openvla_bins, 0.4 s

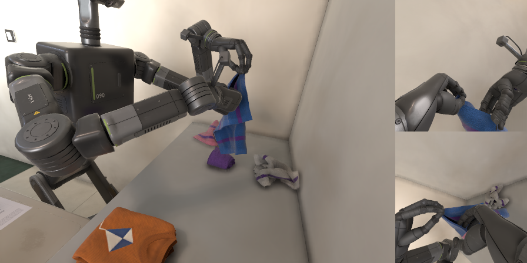R 86 -138 683, -5 -45 89, 88 41 26, 30, tips 15 24 124, 21 69 125, 4 70 125, -12 70 122, -28 72 109. L 133 -190 674, 35 94 -1, -66 26 71, 0, tips 15 -48 121, 21 -56 125, 4 -59 125, -13 -53 122, -28 -55 109. Base. Camera 1304, 9 -91 -40

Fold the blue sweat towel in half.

128 127 129 128 128 128 80 128 128 128 128 128 128 128 128 128 128 128 128 128 128 128 128 128 128 128 128 128 1 128 128 128 128 128 128 128 128 128 128 128 128 128 128 128 128 128 128
